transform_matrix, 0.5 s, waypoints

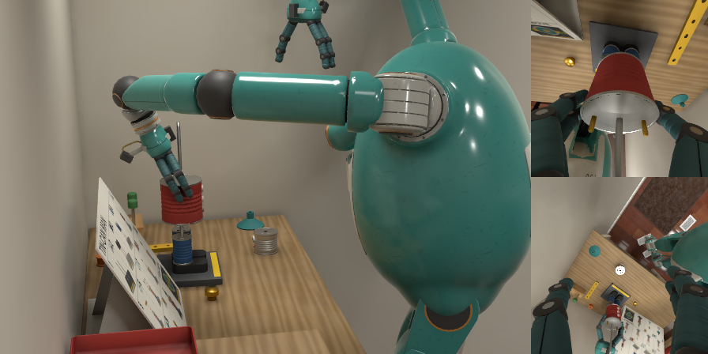R 313 -257 443, 1 0 -100, -91 42 -1, 126, tips 0 -75 146, 12 74 147, -12 74 147. L 518 50 203, -36 -20 -91, 47 -88 0, 83, tips 0 51 146, 12 -49 147, -12 -49 147. Base. Camera -171 1780 745, 26 -93 -27, -96 -27 -2
right matrix: -0.420 -0.907 0.008 0.313 -0.907 0.420 -0.005 -0.257 0.001 -0.009 -1.000 0.443; gripper: 0.126; thumb: 0.000 -0.075 0.146; index: 0.012 0.074 0.147; middle: -0.012 0.074 0.147
left matrix: 0.805 0.469 -0.364 0.518 0.426 -0.883 -0.196 0.050 -0.413 0.003 -0.911 0.203; gripper: 0.083; thumb: 0.000 0.051 0.146; index: 0.012 -0.049 0.147; middle: -0.012 -0.049 0.147
base: 0.000 0.000 0.000

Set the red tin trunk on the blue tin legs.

right matrix: -0.429 -0.903 0.006 0.312 -0.903 0.429 -0.012 -0.256 0.008 -0.010 -1.000 0.444
left matrix: 0.803 0.472 -0.363 0.520 0.426 -0.881 -0.204 0.050 -0.417 0.009 -0.909 0.191; gripper: 0.069; thumb: 0.000 0.025 0.143; index: 0.012 -0.025 0.145; middle: -0.012 -0.026 0.145
base: -0.001 0.000 0.000
